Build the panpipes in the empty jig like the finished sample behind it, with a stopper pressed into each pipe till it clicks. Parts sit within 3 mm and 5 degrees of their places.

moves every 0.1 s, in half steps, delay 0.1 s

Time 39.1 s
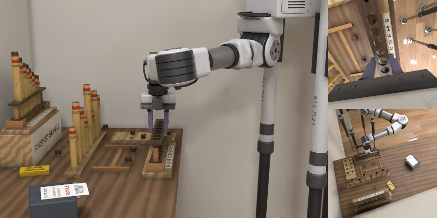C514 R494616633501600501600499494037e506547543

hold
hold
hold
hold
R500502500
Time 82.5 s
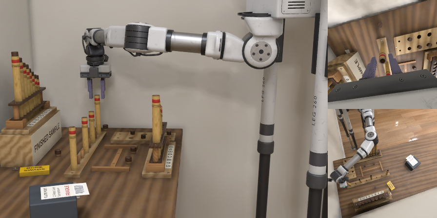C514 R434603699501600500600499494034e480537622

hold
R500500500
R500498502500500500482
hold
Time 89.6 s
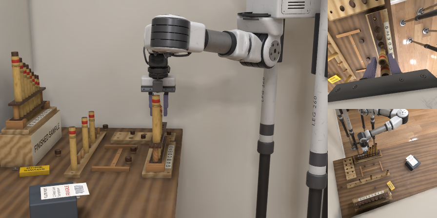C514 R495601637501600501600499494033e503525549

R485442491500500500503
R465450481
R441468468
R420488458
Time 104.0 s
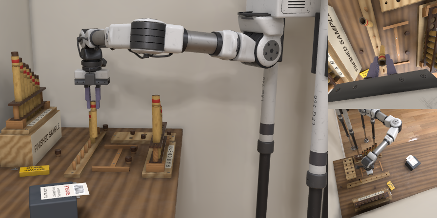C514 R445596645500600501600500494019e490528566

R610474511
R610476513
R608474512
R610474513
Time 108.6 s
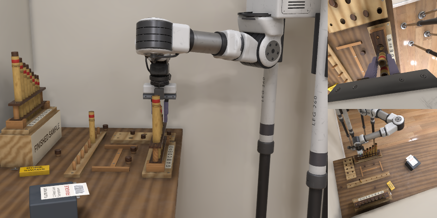C514 R495611649501600501600500494033e492530562

R500492500
R500478500
R498464500
R498456500
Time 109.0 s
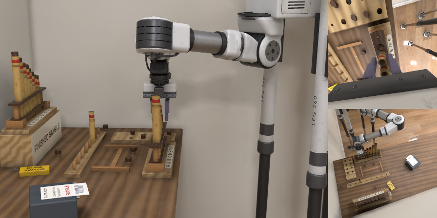C514 R495608650500600501600500494033e493527561

R484458507
R458470516
R432482524
R412492532
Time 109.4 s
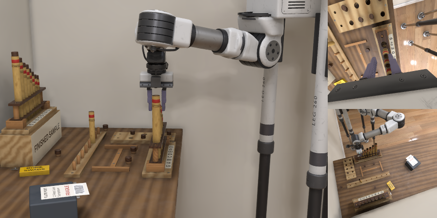C514 R489600652500600501600500494033e492525564

R400498536
R397500537
R397498537
R395498537
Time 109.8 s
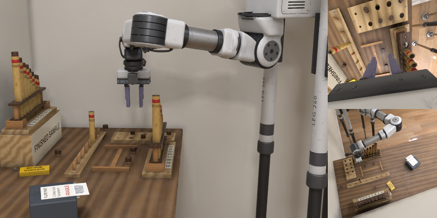C514 R468600659501600501600499494033e487527574

R395500537
R395502537
R401504536
R412506532
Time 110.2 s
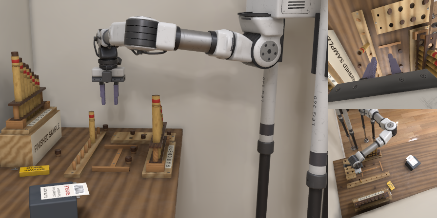C514 R445600667501600501600499494033e482531588

R435510522
R461516513
R483514505
hold
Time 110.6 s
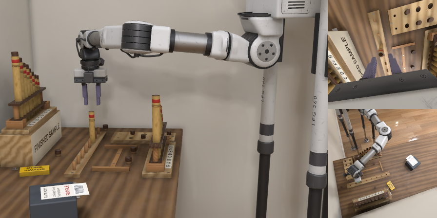C514 R433602671501600501600499494033e480534595

hold
R500500500
hold
R500506500
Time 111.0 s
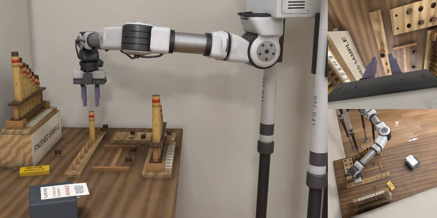C514 R433603671501600501600499494033e480534595

R500516500
R500530500
R500542500
R500544502
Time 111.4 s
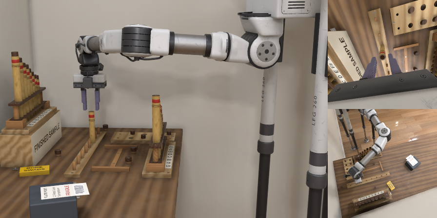C514 R433609671501600501600499494033e480537595

R500536500
R500522500
hold
hold
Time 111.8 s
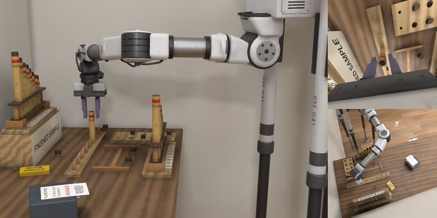C514 R433614671501600501600499494033e480540596

R500500500500500500483
hold
hold
hold
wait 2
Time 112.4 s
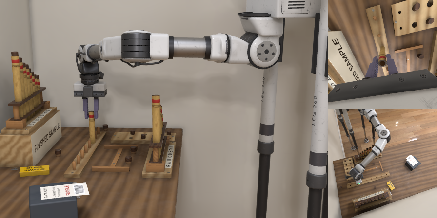C514 R433614671501600501600499494019e480540596

hold
hold
R500486500
R500470500
R500454500
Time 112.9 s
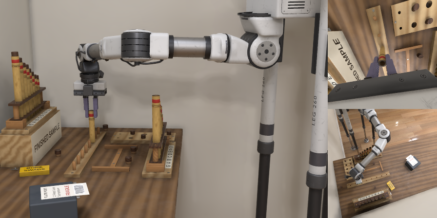C514 R433611671501600501600499494019e480538595

R506448499
R526452493
R551460487
R577466482
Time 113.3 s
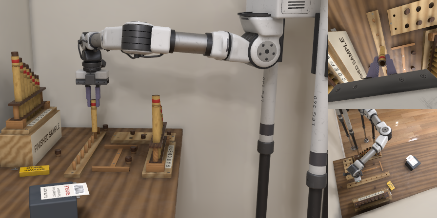C514 R439601670500600501600500494019e481532591

R596470478
R605474475
R606474476e520478447
R608474476
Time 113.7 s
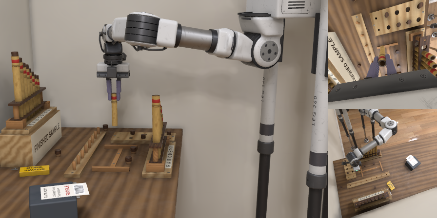C514 R460595665500600501600500494019e485526579

R606474476
R606476476
R606476476
R598482478
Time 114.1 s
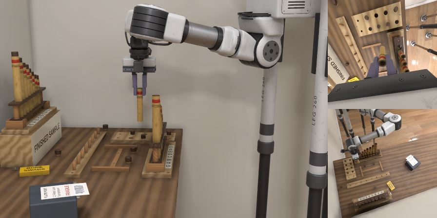C514 R483589660500600501600500494019e490520570

R581488481
R551500487
R525510495
R508510500
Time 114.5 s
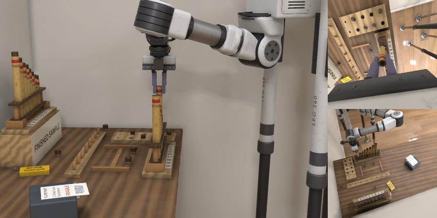C514 R495588657500600501600500494019e492518567

R502506500
hold
hold
hold
R500506498
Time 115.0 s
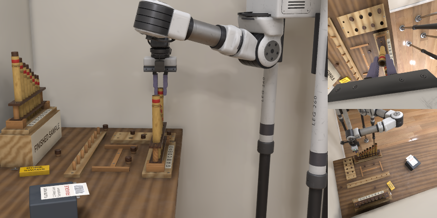C514 R496589657500600501600500494019e492518567

R499512494
R499514494
R499514496
R498514500
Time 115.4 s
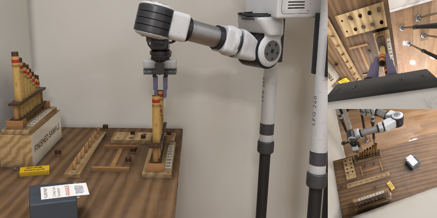C514 R496592656500600501600500494019e492520567

R500512500
hold
hold
hold
R500510500
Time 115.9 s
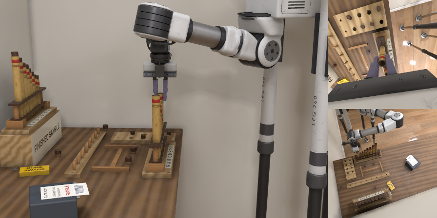C514 R496594656501600501600500494019e492520567

R500524500
R500540502
R500550502
R500548502
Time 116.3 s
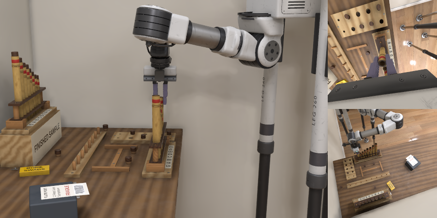C514 R496600656501600501600499494019e490524568

R500538500
R500534500
R498534498
R498532498
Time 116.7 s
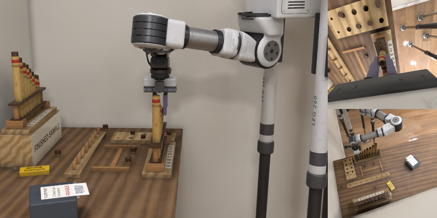C514 R496609656501600501600499494019e489528569

R500524500
R500512500
R500504500
hold
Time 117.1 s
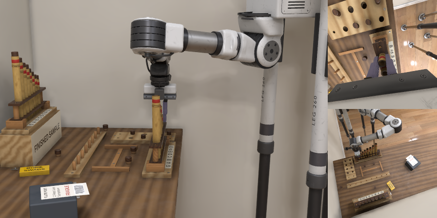C514 R496613656501600501600500494019e488530569

hold
R500502500500500500514
hold
hold
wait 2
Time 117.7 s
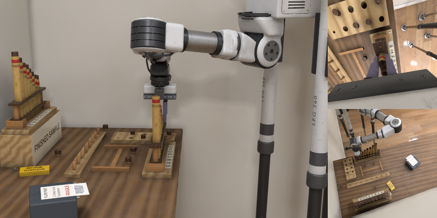C514 R496613656500600501600500494032e488530569

hold
R500490500
R500476500
R500464500500500500504
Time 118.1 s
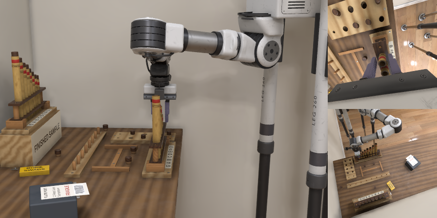C514 R496612656501600501600500494033e489528569

R500458502500504500500
R489464514500508500500
R471482533498512500500
R461498545498528502500
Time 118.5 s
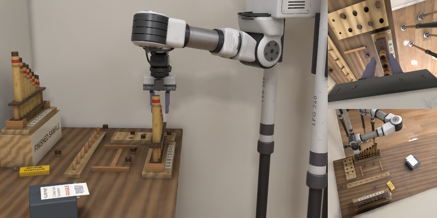C514 R494604658500600501599500490037e488525571

R458506547498552502500
R456510549497568504500
R448516557495576503500
R440520568495578503500
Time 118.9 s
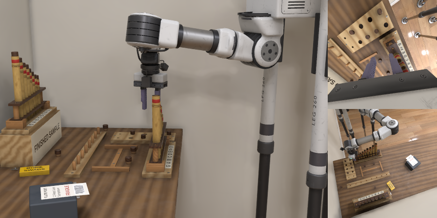C514 R484605669499600499587500451037e483528584

R434524577497578506500
R429524582497578506500
R427524584497580506500
R425524585499580506500
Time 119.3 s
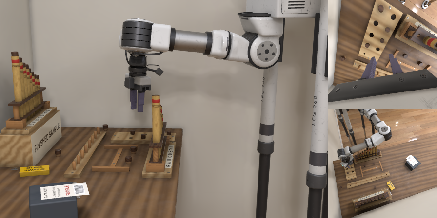C514 R469611686495600497545500411037e479534602

R425526585501578506500
R429524584503578507500
R432522579503578507500
R440520570501578506500
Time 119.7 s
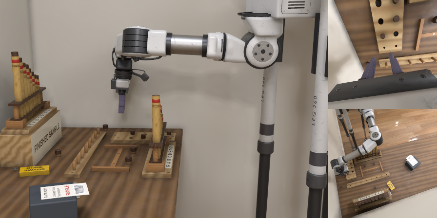C514 R454616704492600502488501401037e479541619

R452520558501580506500
R455526553503572507500
R453538554503554505500
R460542547504538503500
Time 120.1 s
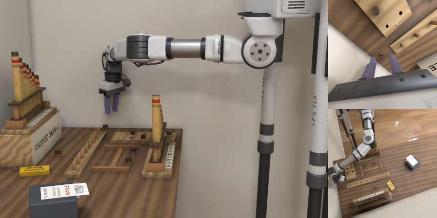C514 R443622716491599508438500422037e482548632

R479540526502528502500
R491530513502516502500
hold
R501506504498500502500
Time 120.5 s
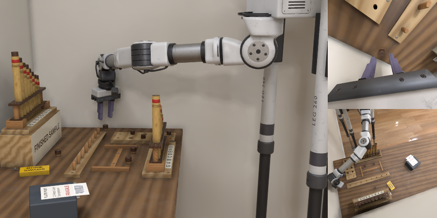C514 R438628721492599512425502434037e484552636

hold
hold
R503512505
R505522505
R505534505
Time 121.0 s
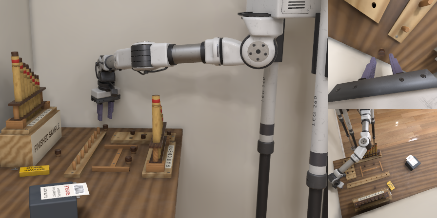C514 R438629721492599512425502434037e484553636

R505538505
R503536505
R503528505
R503518505494498501480
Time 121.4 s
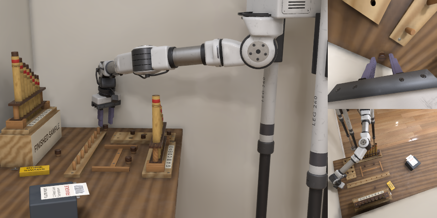C514 R438635721492599513424502435037e484556636

hold
hold
hold
hold
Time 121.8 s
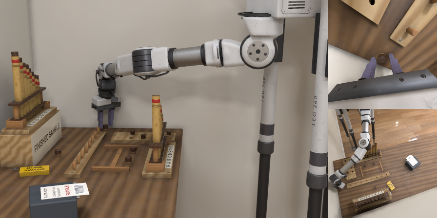C514 R438636721492599513424502435026e484556636

hold
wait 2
R503494505
R506480503494496501500
R509464494498494502500
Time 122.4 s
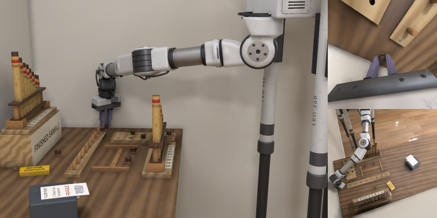C514 R438636721491599511424501435021e484555637

R516450481500488500500
R523450454498482500500
R529454432498474498500
R530458426500452498500
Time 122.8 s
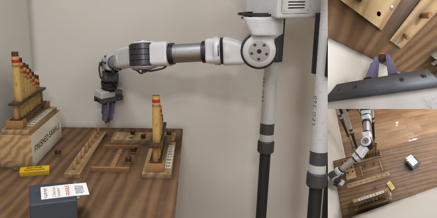C514 R443626714490599510431500427021e480547624

R530460428500434498500
R535458421500434498500
R539454412498442500500
R542450406498446500500
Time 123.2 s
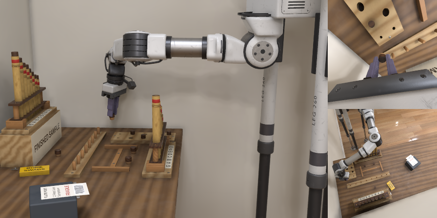C514 R450617698487599505469500405021e479538607

R542450406500446498500e508462414
R542450406500446498500
R543452404500446498500
R545450405498446498500
